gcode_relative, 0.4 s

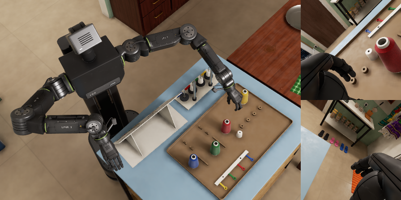R 534 -117 396, 0 0 -100, 100 0 0, 81, tips 13 -10 103, 18 89 104, 3 90 105, -11 90 102, -24 88 86. L 479 583 116, 0 -1 -100, -98 -20 0, 41, tips 13 -12 105, 20 -66 106, 6 -66 105, -8 -34 55, -18 -33 50. Base. Camera 1179 -143 1763, -51 18 -84, 49 86 -11

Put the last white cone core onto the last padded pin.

T2 G91 G1 X84.4 Y-26.0 Z-13.9 A-0.1 B-0.1 C1.8 S41.4
